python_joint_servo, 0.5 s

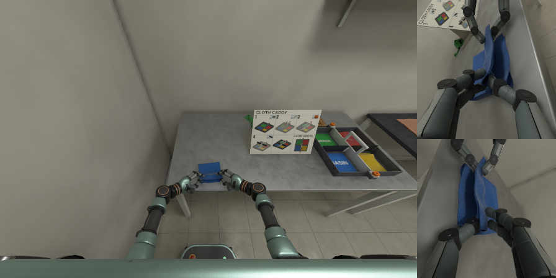R joints -1 0 71 80 -49 -74, 511 -67 839, 57 74 -36, 54 0 84, 0, tips 0 -9 147, 12 5 148, -12 8 148. L joints -4 -3 74 76 -47 -73, 498 44 839, 58 -73 -37, -55 -1 -84, 0, tips 0 7 144, 12 -8 146, -12 -7 146. Torso joints 836. Base. Head 0 49. Camera 131 0 1595, 66 0 -75, 0 -100 0
right.servo_j([-0.026, 0.004, 1.238, 1.388, -0.848, -1.289])
right.gripper.move(0.000)
right.move_thumb(0.000, -0.009, 0.147)
right.move_index(0.012, 0.005, 0.148)
right.move_middle(-0.012, 0.008, 0.148)
left.servo_j([-0.074, -0.054, 1.288, 1.322, -0.821, -1.270])
left.gripper.move(0.000)
left.move_thumb(0.000, 0.007, 0.144)
left.move_index(0.012, -0.008, 0.146)
left.move_middle(-0.012, -0.007, 0.146)
torso.move(0.836)
base.move(0.000, 0.000, 0.000)
head.move(0.000, 0.849)

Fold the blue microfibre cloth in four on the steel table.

right.servo_j([-0.031, 0.004, 1.222, 1.405, -0.841, -1.322])
right.move_thumb(0.000, 0.003, 0.142)
right.move_index(0.012, -0.003, 0.144)
right.move_middle(-0.012, -0.002, 0.144)
left.servo_j([-0.077, -0.053, 1.263, 1.360, -0.814, -1.323])
left.move_thumb(0.000, 0.002, 0.142)
left.move_index(0.012, -0.003, 0.144)
left.move_middle(-0.012, -0.004, 0.145)
